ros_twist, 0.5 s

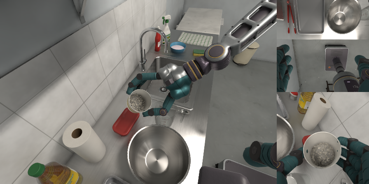R 973 3 225, 71 43 -55, 70 -47 53, 95, tips 0 -64 232, 37 56 235, 0 59 235, -37 52 234. L 657 318 458, 0 0 -100, 0 -100 0, 202, tips 0 120 232, 37 -117 234, 0 -117 234, -37 -117 234. Camera 797 333 704, 32 -58 -75, -91 -42 -7

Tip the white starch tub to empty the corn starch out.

right_twist: {linear: {x: -0.110, y: 0.180, z: 0.056}, angular: {x: -0.37, y: -0.42, z: 0.25}}
right_gripper: {position: 0.080}
right_thumb: {thumb_x: 0.000, thumb_y: 0.000, thumb_z: 0.000}
right_index: {index_x: 0.000, index_y: 0.000, index_z: 0.000}
right_middle: {middle_x: 0.000, middle_y: 0.000, middle_z: 0.000}
right_ring: {ring_x: 0.000, ring_y: 0.000, ring_z: 0.000}
left_twist: {linear: {x: 0.000, y: 0.001, z: 0.000}, angular: {x: 0.00, y: 0.00, z: 0.00}}
left_gripper: {position: 0.202}
left_thumb: {thumb_x: 0.000, thumb_y: 0.000, thumb_z: 0.000}
left_index: {index_x: 0.000, index_y: 0.000, index_z: 0.000}
left_middle: {middle_x: 0.000, middle_y: 0.000, middle_z: 0.000}
left_ring: {ring_x: 0.000, ring_y: 0.000, ring_z: 0.000}
